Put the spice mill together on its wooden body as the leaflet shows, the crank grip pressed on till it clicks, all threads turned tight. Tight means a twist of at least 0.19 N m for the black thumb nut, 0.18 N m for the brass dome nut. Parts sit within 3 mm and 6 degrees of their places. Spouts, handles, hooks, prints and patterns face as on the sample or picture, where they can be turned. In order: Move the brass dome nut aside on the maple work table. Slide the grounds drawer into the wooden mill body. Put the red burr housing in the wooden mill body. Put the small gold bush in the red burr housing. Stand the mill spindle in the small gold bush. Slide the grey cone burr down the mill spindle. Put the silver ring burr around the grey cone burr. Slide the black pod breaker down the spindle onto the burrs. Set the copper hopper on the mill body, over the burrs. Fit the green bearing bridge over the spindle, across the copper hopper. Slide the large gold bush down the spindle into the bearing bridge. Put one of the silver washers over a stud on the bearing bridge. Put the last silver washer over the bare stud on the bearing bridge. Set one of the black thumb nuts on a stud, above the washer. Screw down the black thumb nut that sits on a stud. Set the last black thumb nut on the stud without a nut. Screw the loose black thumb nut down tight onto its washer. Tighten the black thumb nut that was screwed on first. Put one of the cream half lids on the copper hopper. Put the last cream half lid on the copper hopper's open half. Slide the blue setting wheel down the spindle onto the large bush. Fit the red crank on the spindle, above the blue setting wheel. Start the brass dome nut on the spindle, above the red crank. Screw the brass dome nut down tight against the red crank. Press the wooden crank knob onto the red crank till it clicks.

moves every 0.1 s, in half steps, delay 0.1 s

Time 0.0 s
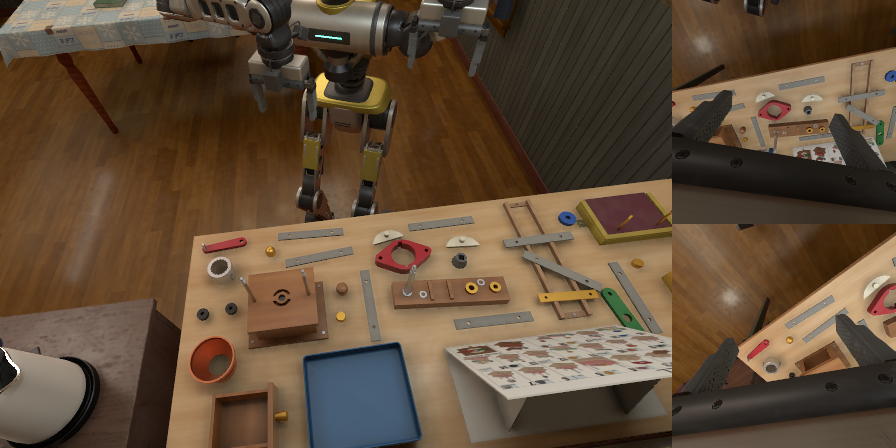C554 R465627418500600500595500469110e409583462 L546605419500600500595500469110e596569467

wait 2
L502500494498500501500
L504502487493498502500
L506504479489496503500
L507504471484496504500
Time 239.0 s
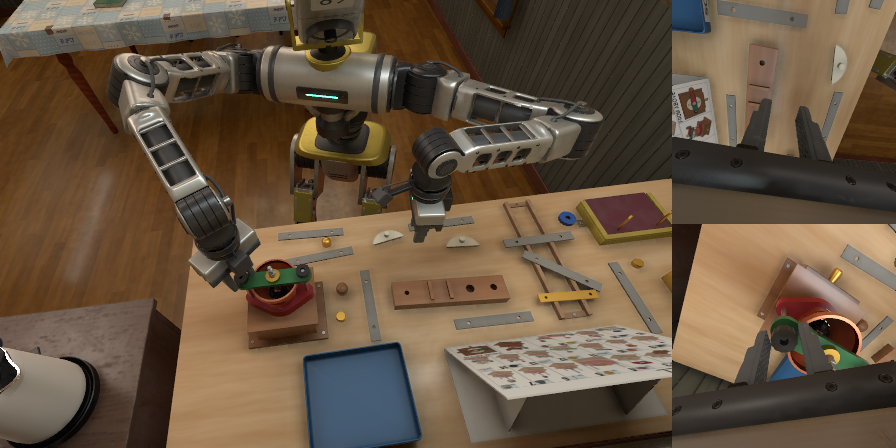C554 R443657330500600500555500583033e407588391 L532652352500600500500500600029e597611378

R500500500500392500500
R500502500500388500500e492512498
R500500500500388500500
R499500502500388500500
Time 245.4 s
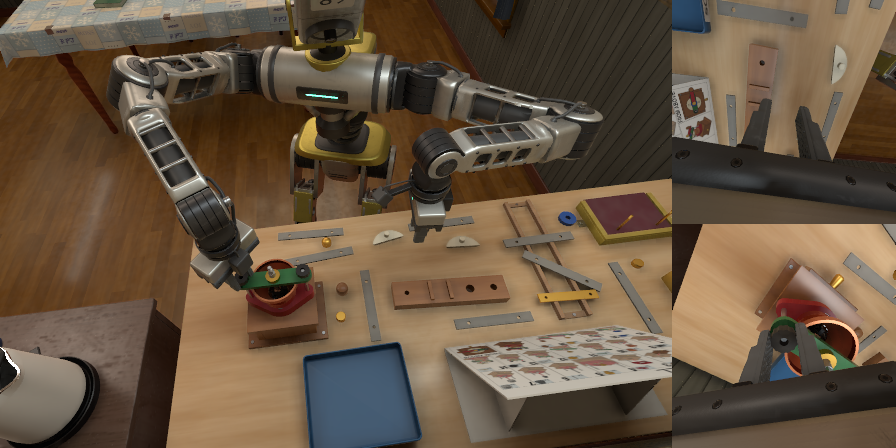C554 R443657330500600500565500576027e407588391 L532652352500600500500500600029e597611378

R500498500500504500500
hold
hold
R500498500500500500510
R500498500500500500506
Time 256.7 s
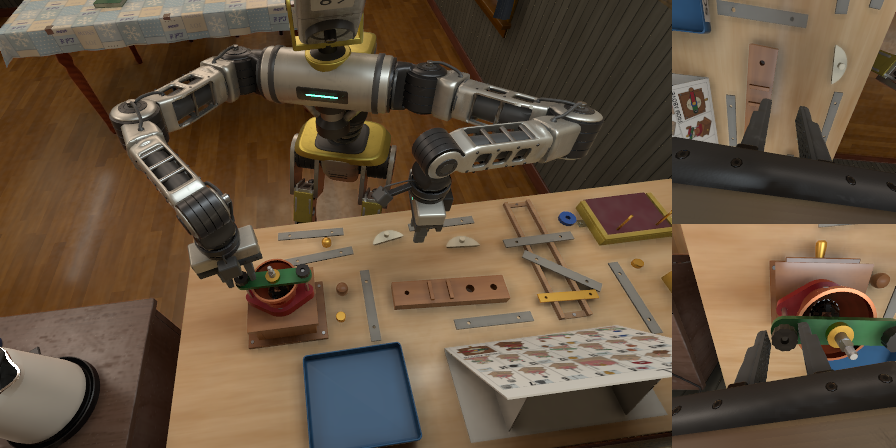C554 R443657330500600500594500535033e400607387 L532652352500600500500500600029e597611378

hold
hold
hold
R500500500500508500500
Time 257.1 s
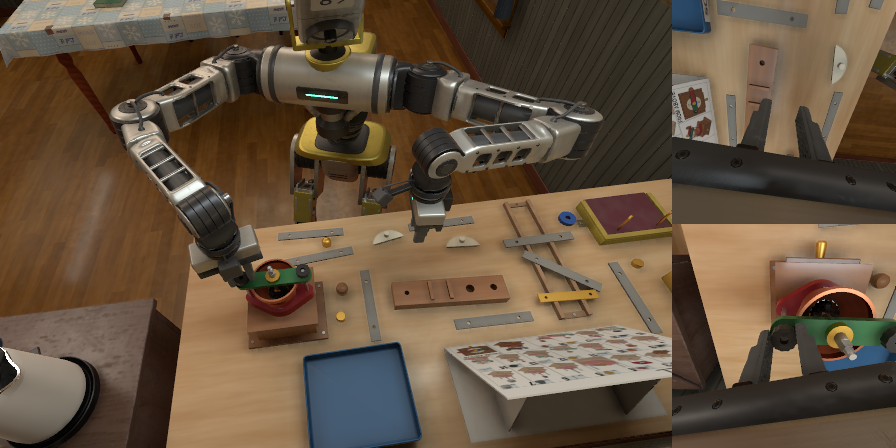C554 R443657330500600500594500534027e400607387 L532652352500600500500500600029e597611378

R500500500500544500500e502490501
R500500500500584500500
R500500500500606500500
R500500500500610500500
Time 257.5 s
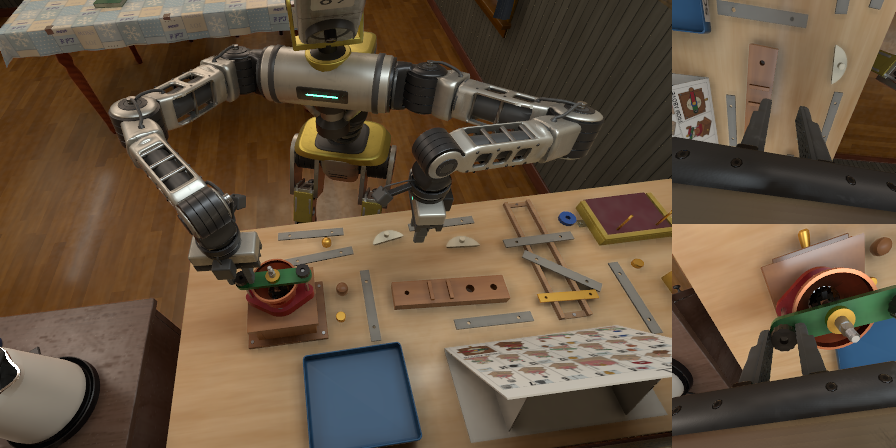C554 R444657330500600500599500484027e400605387 L532652352500600500500500600029e597611378

R498500499500610500500
R498500499500608500500
R498500499500610500500
R498500499500610500500e501486504
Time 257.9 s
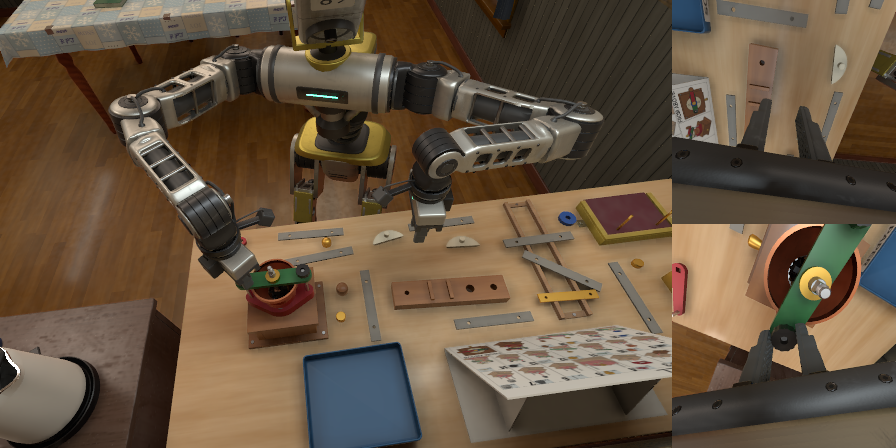C554 R444657330500600500549500413027e400604387 L532652352500600500500500600029e597611378

R498500499500610500500
R498500499500610500500
R498500501500610500500
R498500501500610500500
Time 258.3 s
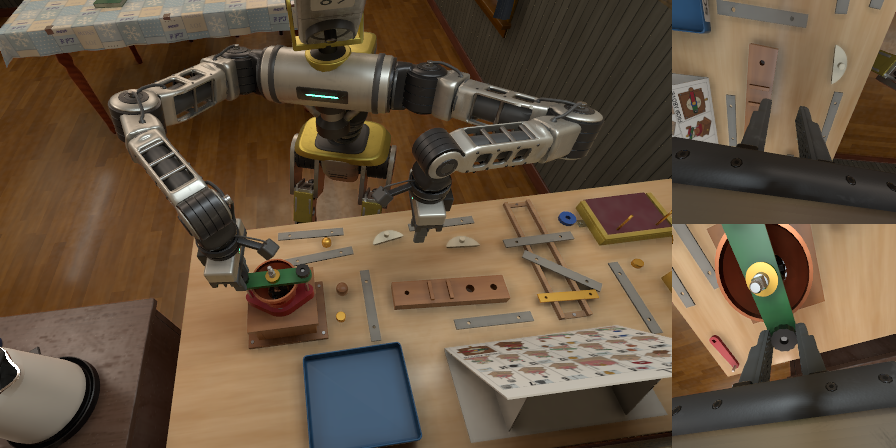C554 R444657330500600500472500404027e401602388 L532652352500600500500500600029e597611378

R498500501500608500500
R498500501500608500500e501484504
R498500501500610500500
R498500501500610500500
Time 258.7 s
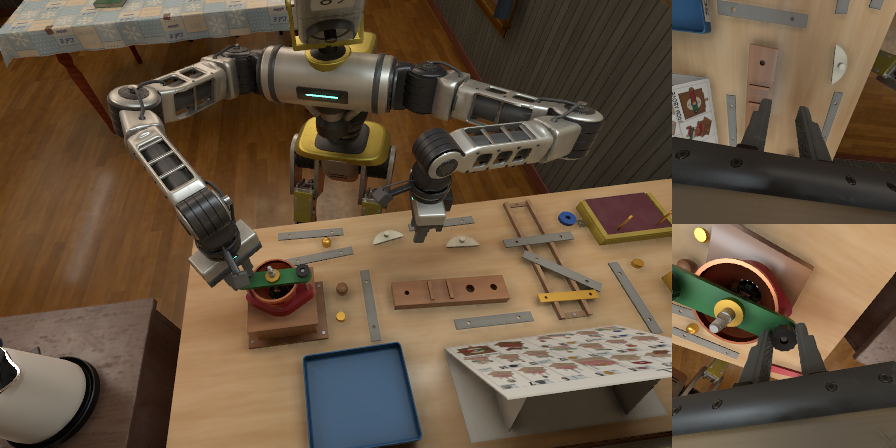C554 R444657330500600500411500453027e401599388 L532652352500600500500500600029e597611378

R498500501499610502500
R499500502499610502500
R499500502499610502500
R499500502499608502500
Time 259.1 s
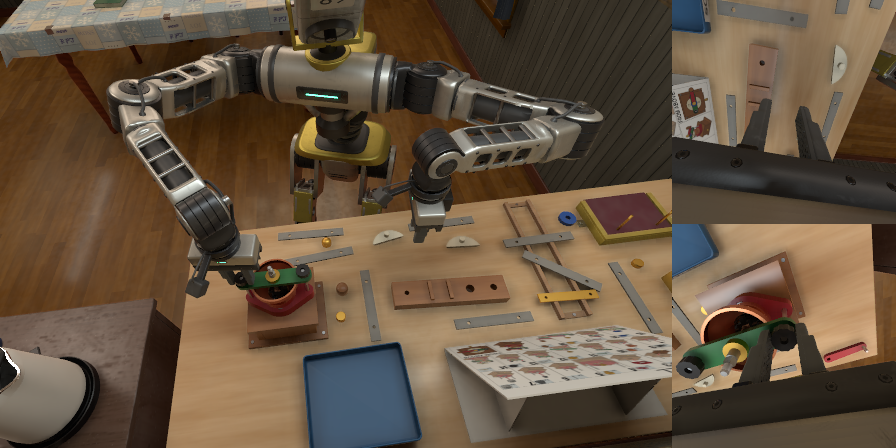C554 R444657330500600500402500522027e402597389 L532652352500600500500500600029e597611378

R499500502499608502500e507482504
R499500502499610502500
R499500502500610500500
R499500502500610500500
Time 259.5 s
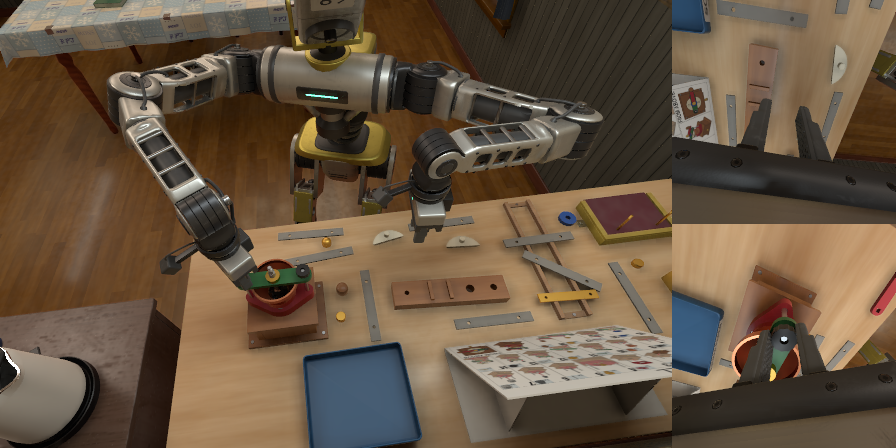C554 R443657330500600500456500590027e403594390 L532652352500600500500500600029e597611378

R499500502502610501500
R499500502502612501500e514480502
R500500500500614500500
R499500502500606500500
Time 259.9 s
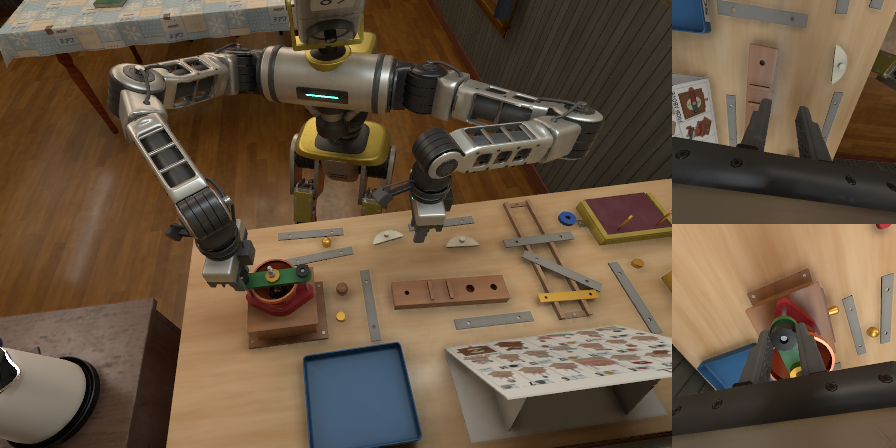C554 R444657330500600500532500595027e405590390 L532652352500600500500500600029e597611378

R499500502500570500500
hold
hold
hold
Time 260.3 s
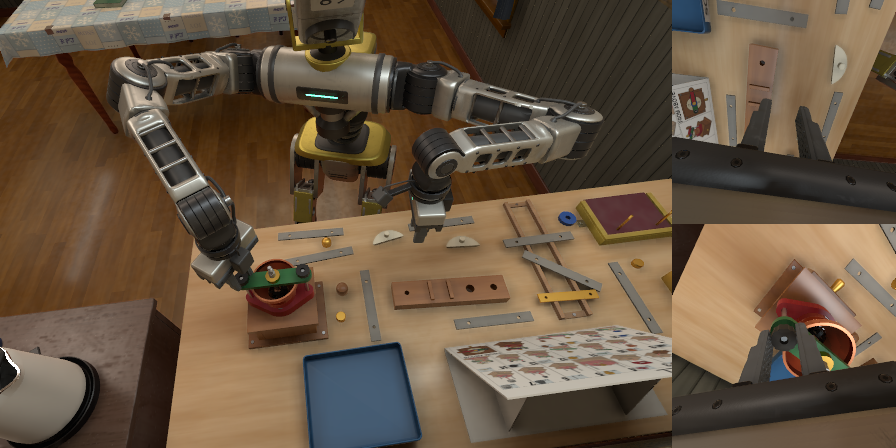C554 R443657330500600500550500587027e406589390 L532652352500600500500500600029e597611378

R500500500500502500510
hold
hold
hold
R500486500
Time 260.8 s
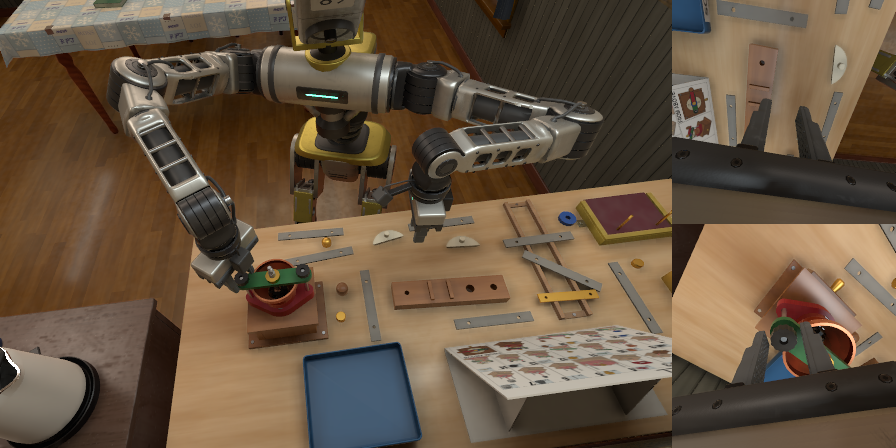C554 R443657330500600500551500586037e406589390 L532652352500600500500500600029e597611378

R500462500
R510438501500496500500
R528424504500486500500
R548436506500476500500
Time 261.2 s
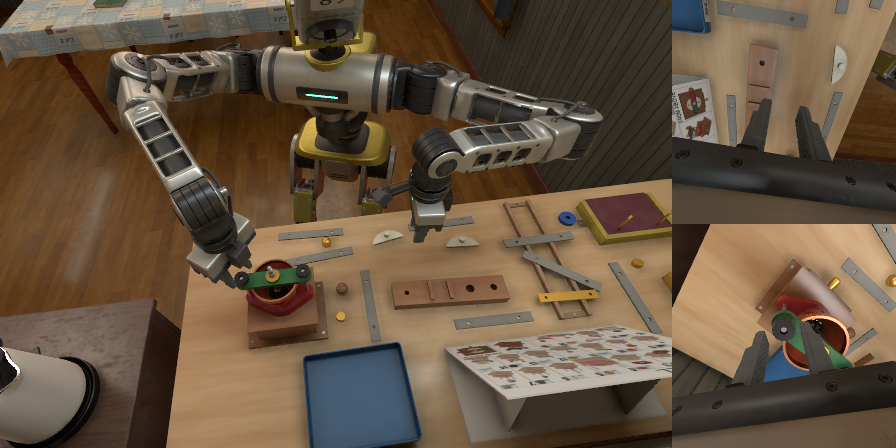C554 R445648330500600500549500587037e408585392 L531652352500600500500500600029e597611378

R565466507500470500500
R573494507502466501503
R575508508500464500500
R572514509500464500500
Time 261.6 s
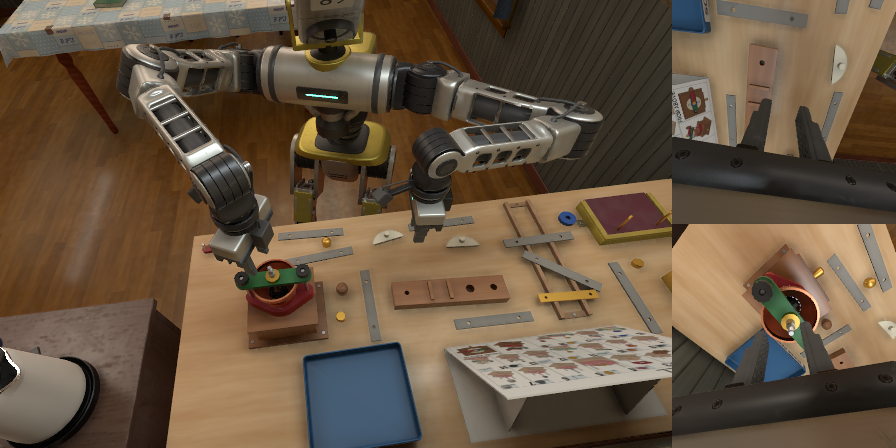C554 R459641332500600500528500596040e417584389 L532652352500600500500500600029e597611378

R571518508500464500500
R559528505500472500500
R537544503500482500500
R516550501
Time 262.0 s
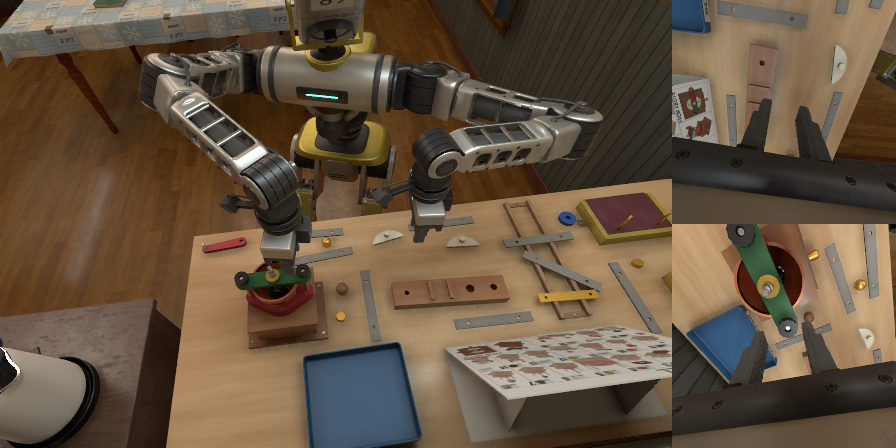C554 R473648333499600500504500600040e424588386 L532652352500600500500500600029e597611378

R506542502
R502532501
R500526500
R498520499
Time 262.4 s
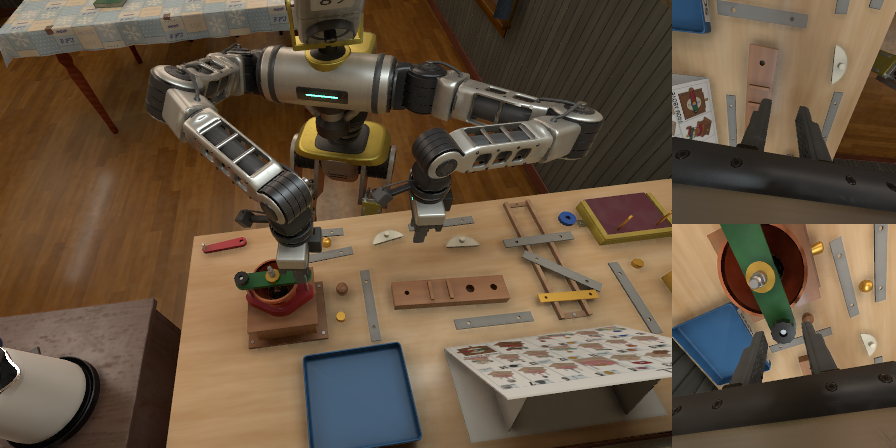C554 R474655333499600500503500600040e424591384 L532652352500600500500500600029e597611378

hold
hold
R500500500
hold
hold
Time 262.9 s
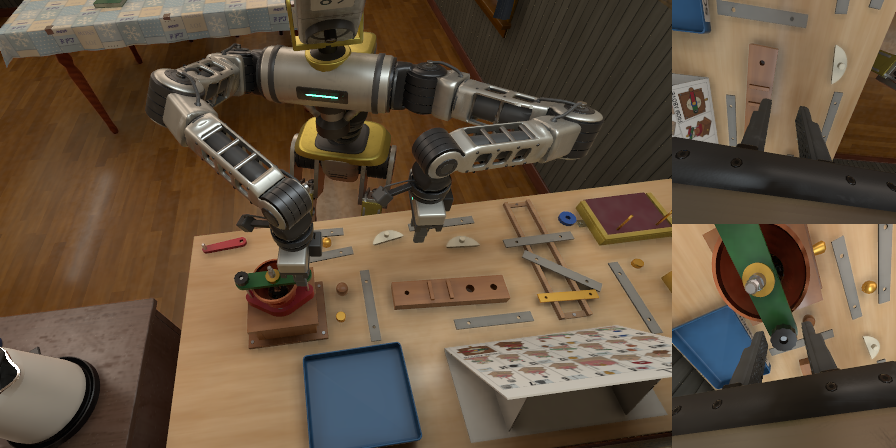C554 R473657333500600500504500600040e424591384 L532652352500600500500500600029e597611378

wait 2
R500502500
hold
R500500500500498500500
hold
R500500500500500500493
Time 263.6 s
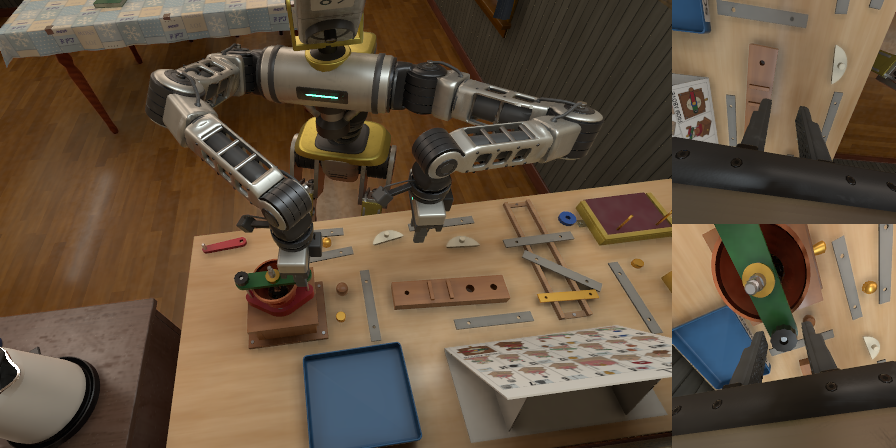C554 R473657333500600500503500600040e424591384 L532652352500600500500500600029e597611378

hold
R500500500500492500500
R500500500500454500500
R500500500500414500500
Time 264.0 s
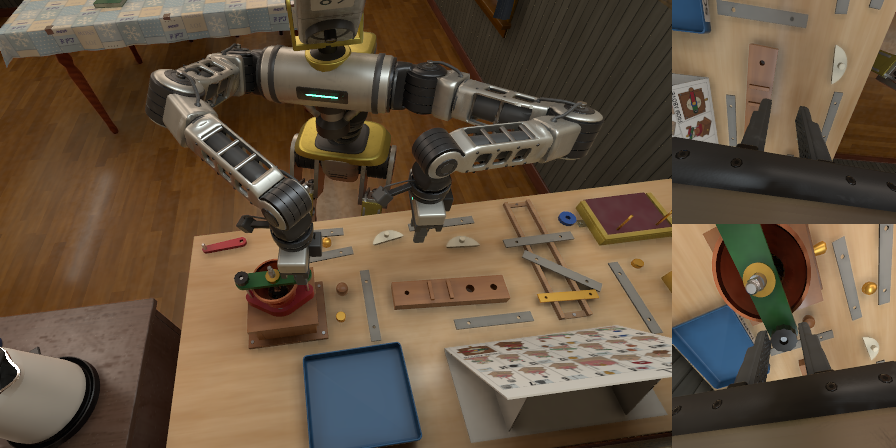C554 R473657333500600500497500600033e423592384 L532652352500600500500500600029e597611378

R500500500500394500500
R500500500500388500500
R500500500500388500500
R500502500500388500500
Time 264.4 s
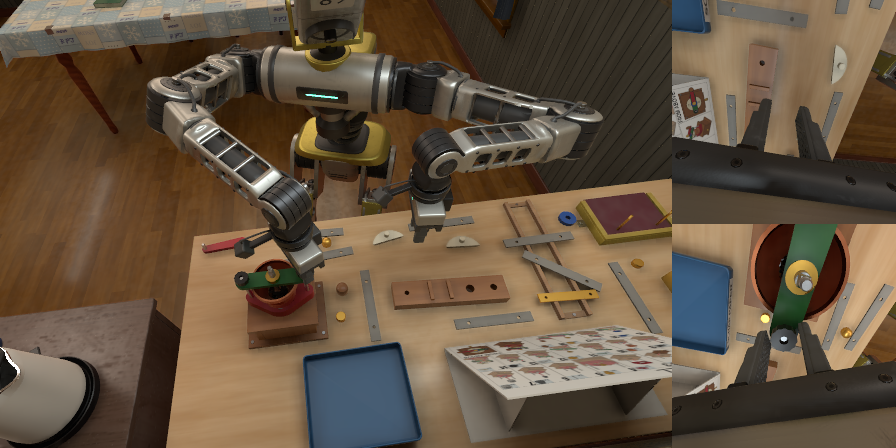C554 R473657333500600500422500562033e421596383 L532652352500600500500500600029e597611378

R500500500500388500500
R500500500500388500500e497508497
R500500500500388500500
R500500500500388500500
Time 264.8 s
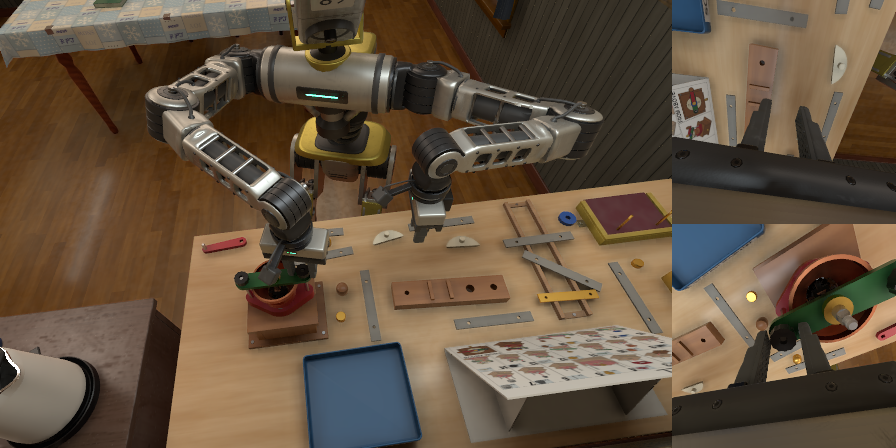C554 R473657333500600500401500485033e420598382 L532652352500600500500500600029e597611378

R500500500500388500500
R500500500500388500500
R500500500500388500500
R500500500500388500500
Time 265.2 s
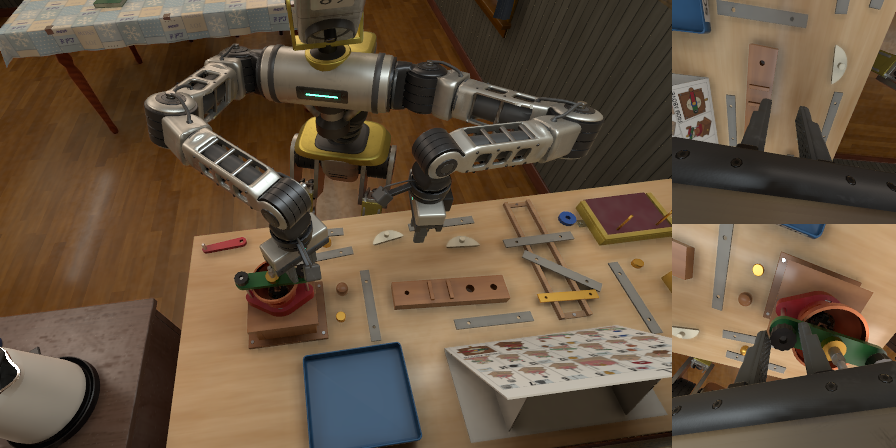C554 R473657333500600500435500424033e419601381 L532652352500600500500500600029e597611378

R500500500500388500500
R500502500500388500500
R500500500500388500500
R500500500500388500500
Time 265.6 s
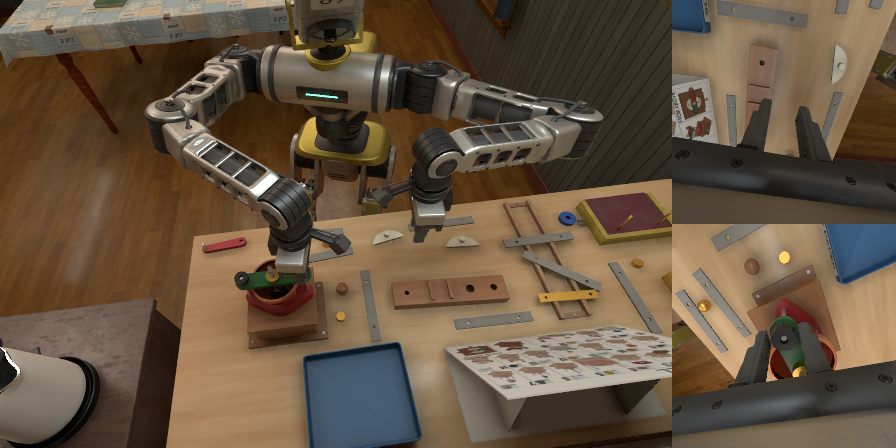C554 R473657333500600500511500401033e419604381 L532652352500600500500500600029e597611378

R500500500500388500500
R500500500500388500500
R500500500500388500500
R500500500500390500500
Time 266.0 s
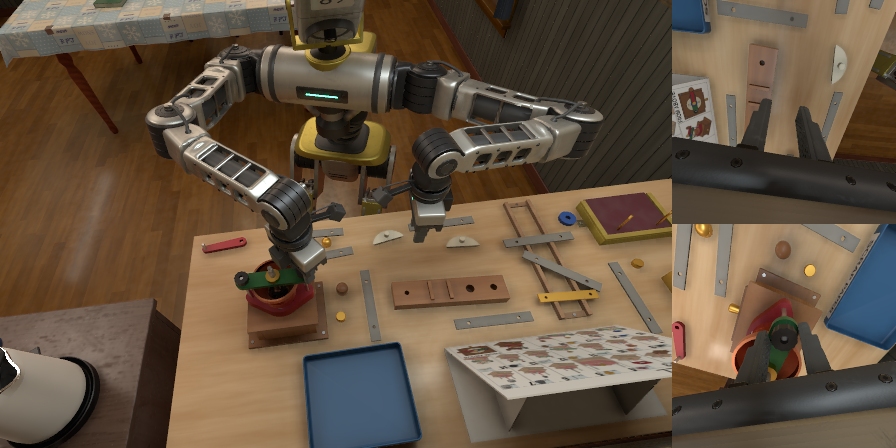C554 R473657333500600500581500441033e419606380 L532652352500600500500500600029e597611378

R500500500500390500500
R500500500500388500500e502502499
R500500500499388502500
R500500500499396502500
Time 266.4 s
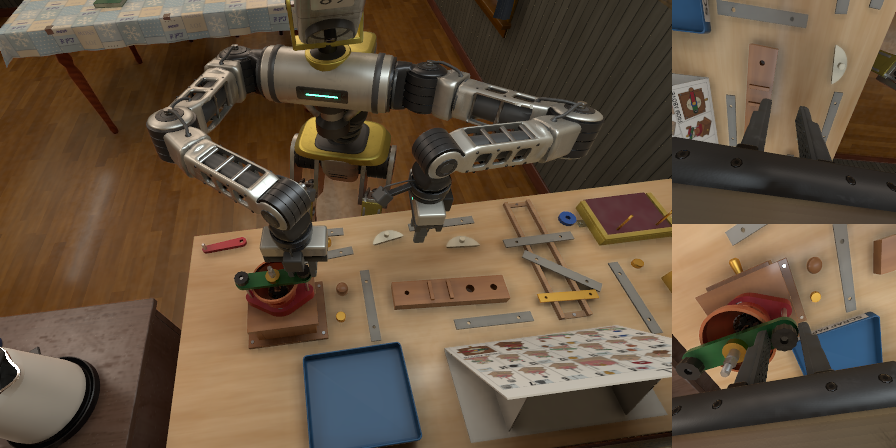C554 R473657333500600500596500527033e419607380 L532652352500600500500500600029e597611378

R500500500500432500500
hold
hold
R500500500500500500467
